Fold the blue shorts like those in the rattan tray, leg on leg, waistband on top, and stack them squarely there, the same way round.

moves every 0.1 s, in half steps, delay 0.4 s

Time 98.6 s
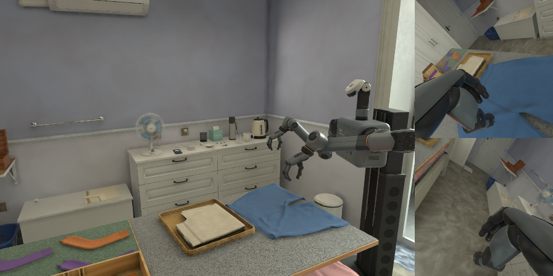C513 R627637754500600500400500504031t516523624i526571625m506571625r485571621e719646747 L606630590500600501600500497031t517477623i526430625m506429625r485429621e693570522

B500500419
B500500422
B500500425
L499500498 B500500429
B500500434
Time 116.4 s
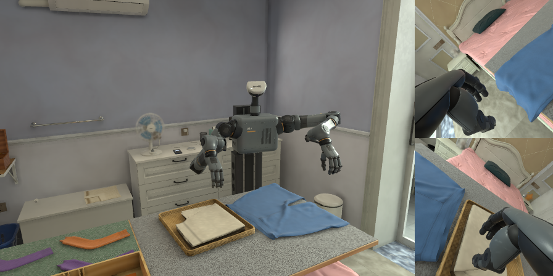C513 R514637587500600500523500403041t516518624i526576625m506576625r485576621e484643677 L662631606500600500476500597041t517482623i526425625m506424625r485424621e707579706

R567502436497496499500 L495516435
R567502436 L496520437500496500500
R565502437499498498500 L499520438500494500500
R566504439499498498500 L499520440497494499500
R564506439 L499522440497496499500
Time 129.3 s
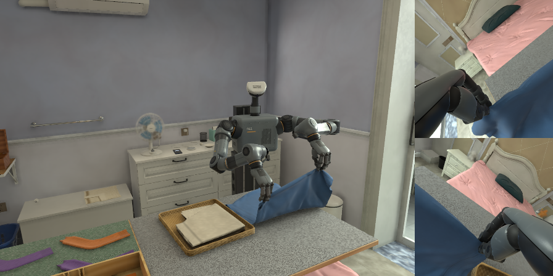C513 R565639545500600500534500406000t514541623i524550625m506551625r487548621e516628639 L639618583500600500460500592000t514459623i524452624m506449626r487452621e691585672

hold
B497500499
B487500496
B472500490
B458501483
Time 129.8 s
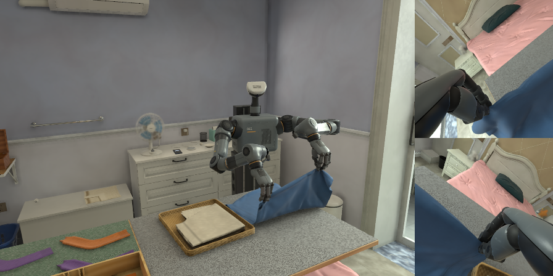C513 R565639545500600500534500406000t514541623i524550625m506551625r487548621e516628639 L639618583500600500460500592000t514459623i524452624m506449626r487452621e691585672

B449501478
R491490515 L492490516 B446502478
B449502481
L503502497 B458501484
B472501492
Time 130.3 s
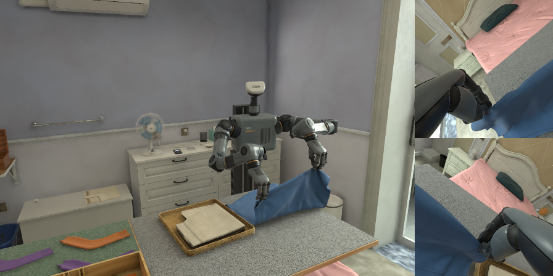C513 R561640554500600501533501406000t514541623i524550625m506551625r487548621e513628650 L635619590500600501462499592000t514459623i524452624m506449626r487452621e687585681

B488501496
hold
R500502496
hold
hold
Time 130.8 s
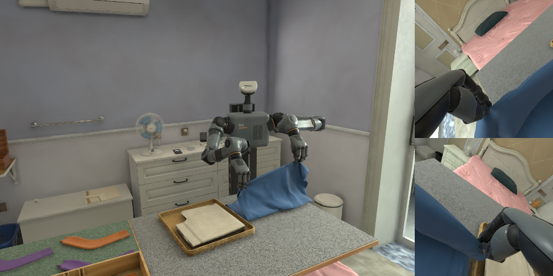C513 R544638581500600500527500404000t514541623i524550625m506551625r487548621e503628678 L621617613500600500468500595000t514459623i524452624m506449626r487452621e680585698

hold
hold
hold
hold
hold
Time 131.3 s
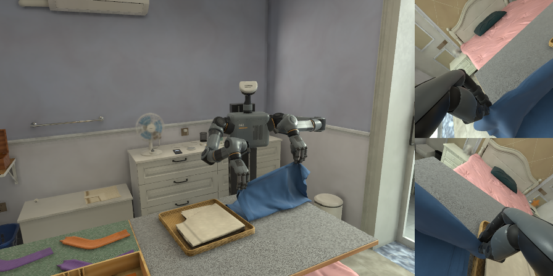C513 R544639581500600500527500404000t514541623i524550625m506551625r487548621e503628678 L621618613500600500468500595000t514459623i524452624m506449626r487452621e679585698

B500500500
hold
hold
hold
hold
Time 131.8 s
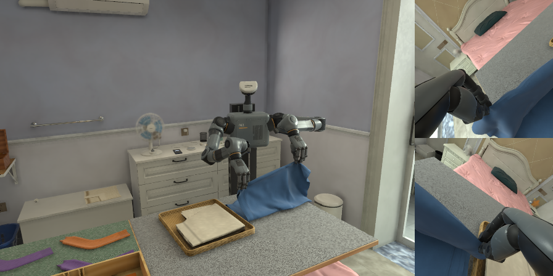C513 R545639581500600500527500404000t514541623i524550625m506551625r487548621e503628678 L621618613500600500468500595000t514459623i524452624m506449626r487452621e679585698

hold
hold
hold
hold
hold
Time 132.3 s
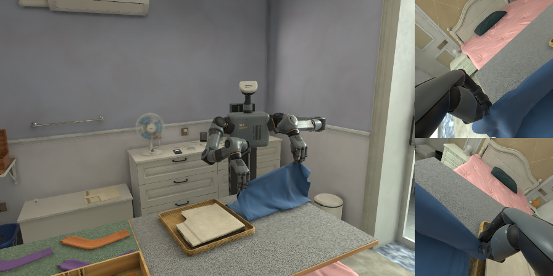C513 R545639581500600500527500404000t514541623i524550625m506551625r487548621e503628678 L621618613500600500468500595000t514459623i524452624m506449626r487452621e679585698

hold
hold
hold
hold
hold
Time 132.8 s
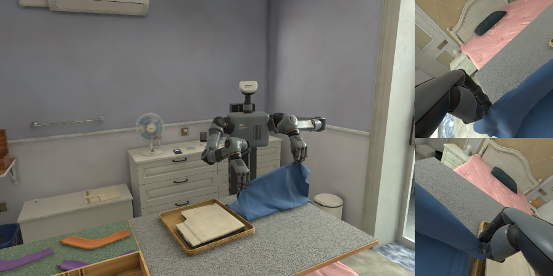C513 R544639581500600500527500404000t514541623i524550625m506551625r487548621e503628678 L621618613500600500468500595000t514459623i524452624m506449626r487452621e679585698

hold
hold
hold
hold
hold
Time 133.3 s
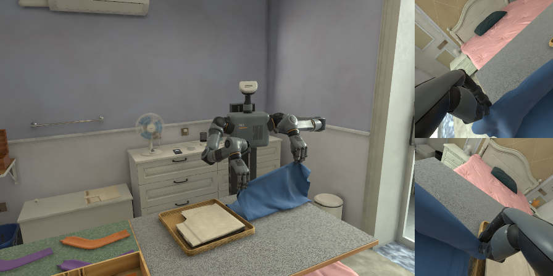C513 R544639581500600500527500404000t514541623i524550625m506551625r487548621e503628678 L621618613500600500468500595000t514459623i524452624m506449626r487452621e679585698

hold
hold
hold
hold
hold
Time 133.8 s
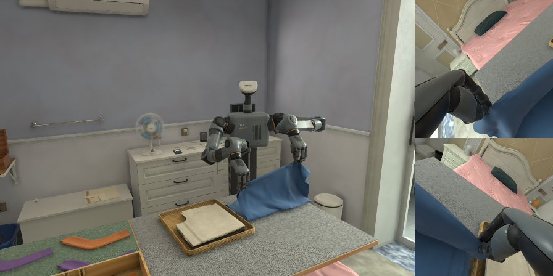C513 R544639581500600500527500404000t514541623i524550625m506551625r487548621e503628678 L621618613500600500468500595000t514459623i524452624m506449626r487452621e679585698

hold
hold
hold
hold
hold
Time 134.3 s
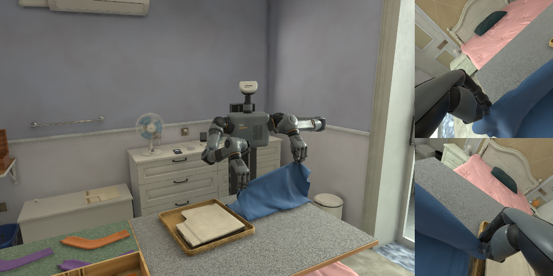C513 R544639581500600500527500404000t514541623i524550625m506551625r487548621e503628678 L621618613500600500468500595000t514459623i524452624m506449626r487452621e679585698

hold
hold
hold
hold
R499500503 L497500508
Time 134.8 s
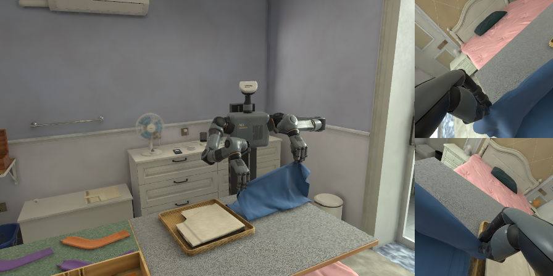C513 R544639581500600500527500404000t514541623i524550625m506551625r487548621e503628678 L621618613500600500468500595000t514459623i524452624m506449626r487452621e679585698

R497502508497498499500 L493502516497500499500
R493506514 L488506524497498499500
R492508516496498500500 L483508533497498499500
R490508517495496498500 L479510539497498499500
R488512518495496498500 L478514541495498498500
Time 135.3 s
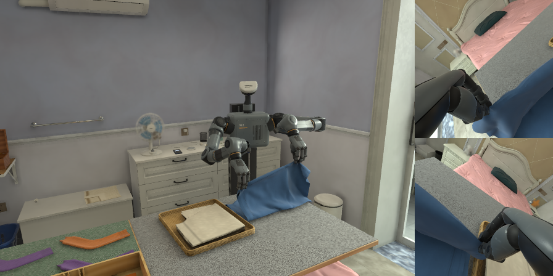C513 R544639581500600500527500404000t514541623i524550625m506551625r487548621e503628678 L621618614500600500468500595000t514459623i524452624m506449626r487452621e679585698

R489512520495496498500 L476516542495498498500
R490514519495496498500 L478516541496498500500
R490514519495496498500 L478518541497498499500
R490514519493496499500 L480520541497498497500
R490514519495496498500 L479520539495498498500e500504500
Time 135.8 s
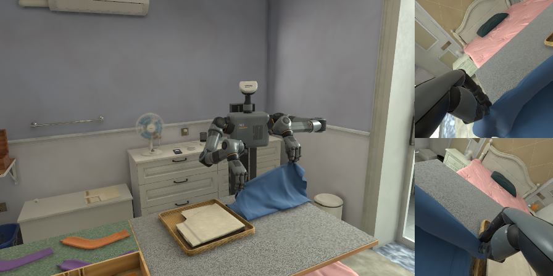C513 R542641585502600495530495405000t514541623i524550625m506551625r487548621e499633683 L616621623502600496466504594000t514459623i524452624m506449626r487452621e681586700

R490514517495496498500 L479522539495498498500
R490516517495494498500 L481524538497496497500
R490516517495494498500 L481526538497496497500
R490518517495496498500 L480528536495498498500
R490518517495496498500 L480530536495498498500
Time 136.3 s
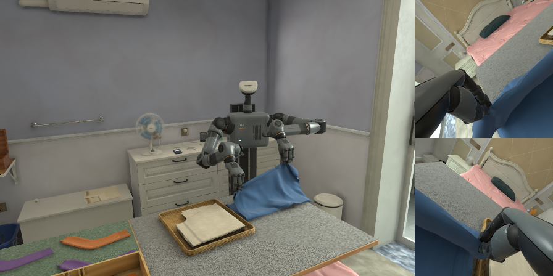C513 R540645590504599490534489406000t514540623i524550625m506551625r487548621e495638690 L610626633503600491464509593000t514459623i524452624m506449626r487452621e682589701

R492518516495496498500 L482532535495498498500
R493518514495496498500 L481534534495498498500
R493520514495496498500 L482536531495498498500
R491520515495496498500 L482536531495498498500
R493520514494496496500 L482536531495498498500e485518491
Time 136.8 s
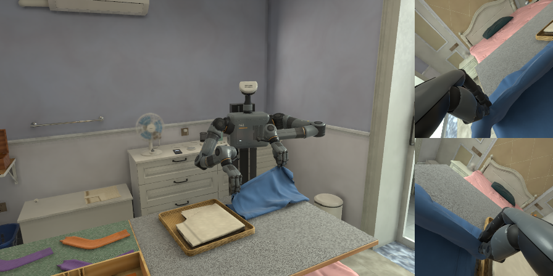C513 R537650595506599485538484409000t514540623i524550625m506551625r487548621e491643697 L605634643506599487462514591000t514459623i524452624m506449626r487452621e680593700

R492518512494496496500 L484536530495498498500
R492520512497496497500 L486536529495496498500
R494522511497494497500 L485538528495496498500
R494522511495494498500 L485540528495498498500
R494522511495496498500 L485542528497498497500
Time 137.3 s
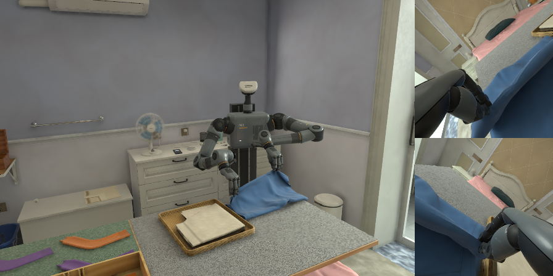C513 R535655598509598480540478411000t514540623i524550625m506551625r487548621e488646705 L600643651508598482461520590000t514459623i524452624m506449626r487452621e677600697

R494522511495496498500 L486542525495498498500e477524492
R495524509494496496500 L487542522494498496500e477524492
R496524506497496497500 L489544520494498496500e478524494
R498524505497496499500 L490544517497498497500e480526498
R497522503 L493542514497498499500e485522500
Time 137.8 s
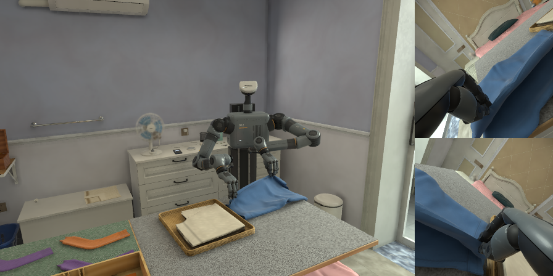C513 R533661601512596476544473414000t513540623i524550625m506551625r487548621e486648712 L596654658511597478459525588000t514459623i524452624m506449626r487452621e672607696

R499518503497498499500 L496538510497500499500
R499514503 L499528507497500499500
R498512501 L498518505
L499510503
hold
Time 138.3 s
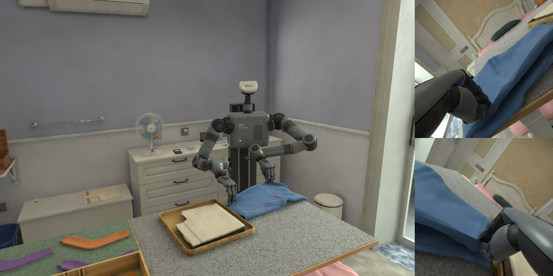C513 R533667602514595473546470416000t513540623i524550625m506551625r487548621e485650716 L593666663513595473458530586000t514459623i524452624m506449626r487452621e666614694

R500500500
hold
hold
R499500503 L499500503
R498502505 L498500505
R497502508 L494502507
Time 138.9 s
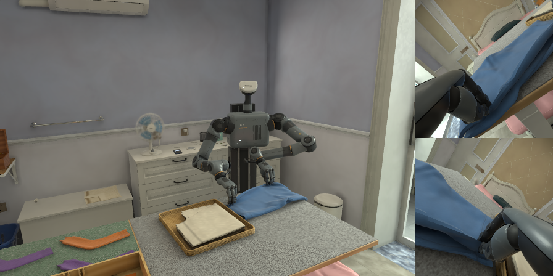C513 R533669603515595473546469417000t513540623i524550625m506551625r487548621e485650717 L593669663514595472458531585000t514459623i524452624m506449626r487452621e665616695

R497502508 L494502507
R497502508 L494502507
R496502506 L496500506
L498500505
L499500503
hold
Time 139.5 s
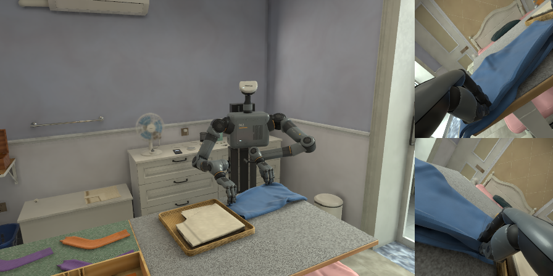C513 R532669604515595473546469417000t513540623i524550625m506551625r487548621e485650719 L592669664514595472458531585000t514459623i524452624m506449626r487452621e664617694

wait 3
Rt508531484i498479489m500488493 Lt507468483i499518491m500513493
Rt506519491i499490495m500496496r499506501 Lt506480491i499508496m500504496r499494501
Rt504498499i501507500m500510500r499514501 Lt504501498i501489501m500489500r499487501
Rt503484501i502517500m500513500r498518501 Lt503516501i502480501m500484500r498478501
Rt503482502i502518501m500517500r499512500 Lt503519501i502481500m500486499r499485499
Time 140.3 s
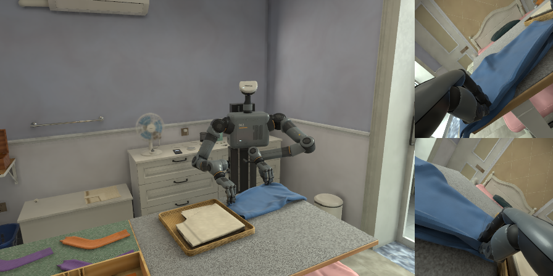C513 R532670605515595473546469417000t513540623i524550625m506551625r487548621e484651720 L591670665514595472458531585000t514459623i524452624m506449626r487452621e663618694

R501500502t502484501i501515499m500514499r499508499 Li501486499m500489499r499490499
Rt500494500i501506499r499506499 Lt500506500i501495499m500495499
Rt500499500i500501499m500501500 Li500499500m500498500
hold
Lt500499500
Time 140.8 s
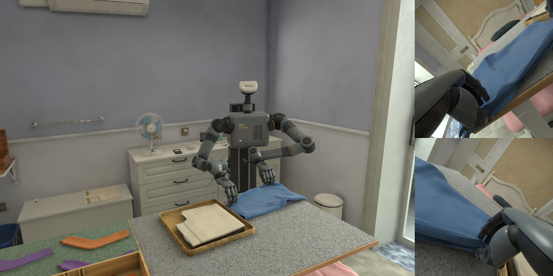C513 R531669605515595473546469417024t517527624i525567625m506567625r486565622e484650720 L591670665514595473458531585024t517474623i525433625m506434625r486432621e663618694

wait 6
R499498503
R493496509 L499496503503502501500
R488492518 L498492505505504502500
R487484522503506501500 L498486505510506504500
R487476522507512501500 L497480503513510505500
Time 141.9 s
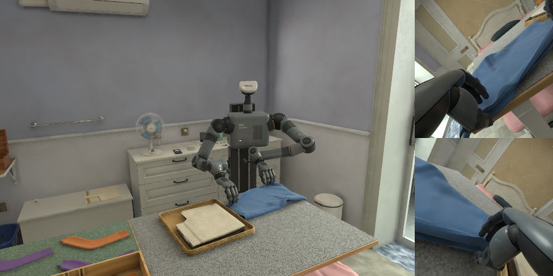C513 R532670605515595473546469417030t517524624i526570624m506570624r485570621e484651720 L591670665514595472458531585029t517476623i526431624m506431624r485430621e663618694

R493464520510516504500 L499474503513514505500e527470502
R497456519512520504500 L500470500514516507500e532464504
R499454518512522504500 L501468497516518507500
R499456518510522504500 L503464497515518505500
R499458520510522504500 L503462497512518504500
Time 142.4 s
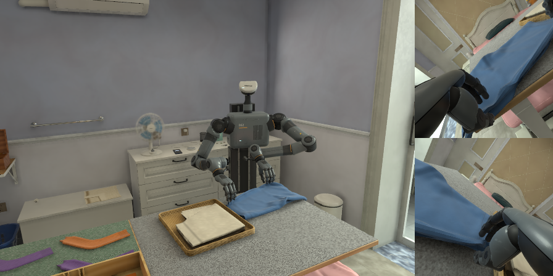C513 R529666609513596474543471414030t517524624i526570624m506570624r485570621e483651723 L591667666510597479461524589029t517476623i526431624m506431624r485430621e666615695

R500462522510522503500 L502462495512520504500
R505462522510522503500 L504462490510522503500e531502528
R507464523510522503500 L511460485507522501500e527558550
R507464523510522503500 L521458476504522500500e523570556
R509466522509522501500 L525458471504522500500e523538545
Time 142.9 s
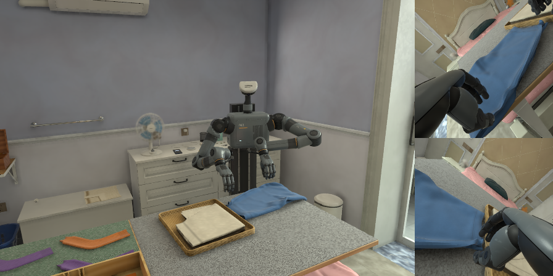C513 R528655615506598483525482405030t517524624i526570624m506570624r485570621e485651720 L591658666503600490476510596029t517476623i526431624m506431624r485430621e674606697

R511468521509520501500 L524460469504520500500e521498526
R508476519509518501500 L520466470503516501500
R505482513507514501500 L516472476502512499500
R506488509505508502500 L511480485500510500500
R504494505503504501500 L506488493
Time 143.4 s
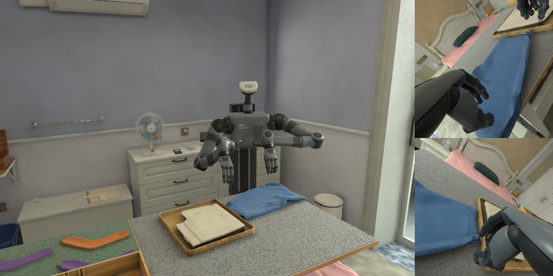C513 R529645621502599490505490401030t517524624i526570624m506570624r485570621e488651714 L595647661500600498496502600029t517476623i526431624m506431624r485430621e681614708

R501498502
L500500500
hold
hold
hold
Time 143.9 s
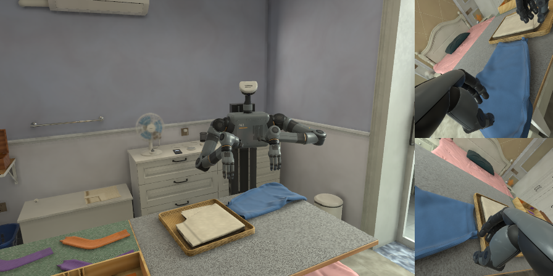C513 R531641625500600495494495400030t517524624i526570624m506570624r485570621e491650709 L598641656500600499507501600029t517476623i526431624m506431624r485430621e685610711

Re478488498
Re446466494
Re425448491
Re423440490
Re427434491
